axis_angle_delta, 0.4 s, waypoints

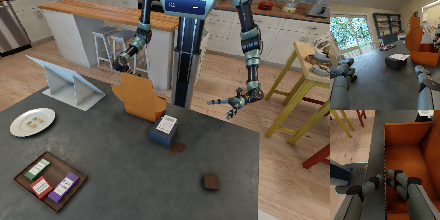R 389 -148 832, 1 64 -77, 100 -1 0, 2, tips 0 -10 146, 12 9 147, -12 9 147. L 453 329 928, 71 -70 -7, -69 -68 -24, 126, tips 0 75 145, 12 -74 147, -12 -74 147. Base. Camera 1101 267 1469, -68 -25 -69, -37 93 3

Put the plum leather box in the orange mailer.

right position: 0.0 0.0 0.0; gripper: 2.5; thumb: 0.0 -1.2 0.0; index: 0.0 1.1 0.0; middle: 0.0 1.1 0.0
left position: 0.0 0.0 0.0; rotation: 0.38 -0.93 -0.01 0.1
